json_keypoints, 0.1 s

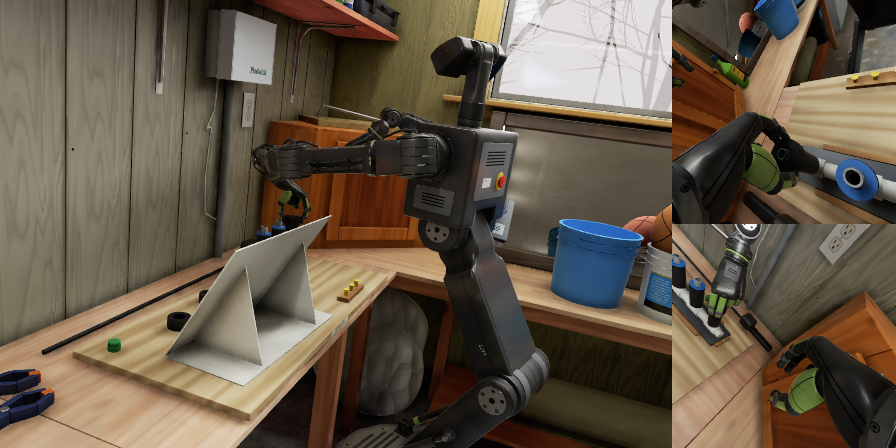R 518 -207 331, 0 0 -100, 83 56 0, 35, tips 15 22 124, 24 72 126, 6 72 126, -10 40 66, -22 39 60. L 537 66 178, 0 0 -100, 50 86 0, 45, tips 15 -17 124, 23 -78 126, 6 -77 125, -10 -43 56, -22 -41 51. Base. Camera -572 1315 584, 58 -78 -24, -78 -62 12
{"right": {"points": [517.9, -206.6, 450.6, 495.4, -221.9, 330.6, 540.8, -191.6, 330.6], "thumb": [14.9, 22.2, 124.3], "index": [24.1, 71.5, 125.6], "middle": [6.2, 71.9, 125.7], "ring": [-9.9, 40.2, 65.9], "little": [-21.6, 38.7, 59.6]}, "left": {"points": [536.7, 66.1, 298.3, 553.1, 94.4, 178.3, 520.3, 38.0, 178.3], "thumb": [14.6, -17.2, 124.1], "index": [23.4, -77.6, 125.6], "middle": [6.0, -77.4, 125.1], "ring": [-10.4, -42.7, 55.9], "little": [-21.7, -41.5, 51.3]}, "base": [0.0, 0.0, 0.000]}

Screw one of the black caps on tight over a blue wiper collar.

{"right": {"points": [517.9, -206.9, 450.5, 495.4, -222.2, 330.5, 540.6, -192.0, 330.5], "thumb": [15.0, 22.1, 124.3], "middle": [6.2, 72.3, 125.7], "ring": [-10.0, 40.4, 65.6], "little": [-21.1, 39.5, 58.9]}, "left": {"points": [537.3, 64.4, 298.1, 556.4, 82.7, 178.3, 519.2, 48.2, 177.8], "thumb": [14.0, -32.3, 121.2], "index": [22.6, -67.8, 124.4], "middle": [5.8, -68.5, 123.1], "ring": [-10.7, -43.1, 55.7], "little": [-21.3, -41.4, 51.3]}}
